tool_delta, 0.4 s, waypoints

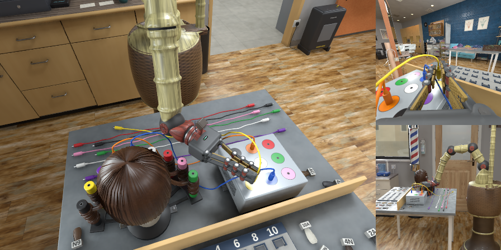R 154 518 303, 78 3 -63, -63 -1 -78, 12. Base. Camera 674, -2 74 68, 100 2 0

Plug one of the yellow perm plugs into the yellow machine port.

R491498500500502500488 B500500500
